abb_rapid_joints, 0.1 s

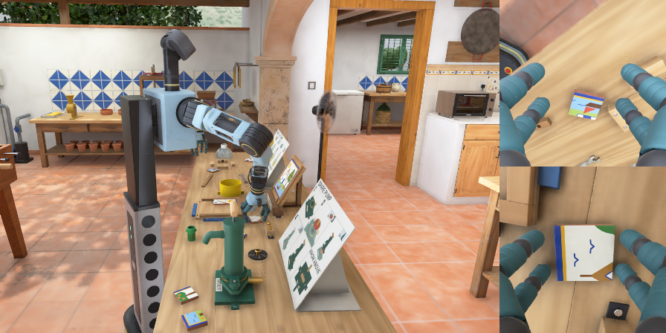R joints 69 68 -119 116 -118 39 -108, 326 -232 21, 5 24 -97, 97 -25 -1, 66, tips 19 -41 131, 19 41 131, -19 41 131, -19 -40 131. L joints 81 77 -112 61 -76 63 10, 404 613 111, 0 -1 -100, 87 50 -1, 66, tips 19 41 131, 19 -41 131, -19 -41 131, -19 41 131. Torso joints 799. Base. Camera -438 -1548 706, 47 84 -29, 87 -49 1
T_ROB_R: MoveAbsJ [69.1,68.2,-118.6,116.3,-117.8,39.1,-108.0], vmax, fine, tool0;
T_ROB_R: g_MoveTo 65.7;
T_ROB_R: Set_thumb [18.6,-41.2,130.9];
T_ROB_R: Set_index [18.6,40.7,131.2];
T_ROB_R: Set_middle [-18.6,40.7,131.3];
T_ROB_R: Set_ring [-18.6,-40.5,131.2];
T_ROB_L: MoveAbsJ [81.2,77.1,-111.7,60.7,-75.6,63.2,10.4], vmax, fine, tool0;
T_ROB_L: g_MoveTo 66.3;
T_ROB_L: Set_thumb [18.6,41.3,131.0];
T_ROB_L: Set_index [18.6,-41.2,130.9];
T_ROB_L: Set_middle [-18.6,-41.2,130.9];
T_ROB_L: Set_ring [-18.6,41.5,130.8];
Set_torso [799.4];
Set_base [0.0,0.0,0.0];

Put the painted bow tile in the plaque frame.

T_ROB_R: MoveAbsJ [71.2,60.6,-119.7,115.7,-122.2,51.1,-97.7], vmax, fine, tool0;
T_ROB_R: g_MoveTo 66.1;
T_ROB_R: Set_thumb [18.6,-41.5,130.9];
T_ROB_R: Set_index [18.6,40.8,131.2];
T_ROB_R: Set_middle [-18.6,41.2,131.3];
T_ROB_R: Set_ring [-18.6,-40.9,131.2];
T_ROB_L: MoveAbsJ [81.1,77.0,-111.7,60.6,-75.5,63.0,10.3], vmax, fine, tool0;
T_ROB_L: g_MoveTo 66.8;
T_ROB_L: Set_thumb [18.6,41.2,131.0];
T_ROB_L: Set_index [18.6,-41.5,130.9];
T_ROB_L: Set_middle [-18.6,-41.5,130.9];
T_ROB_L: Set_ring [-18.6,41.8,130.8];
Set_torso [800.3];
Set_base [0.1,-0.1,0.0];
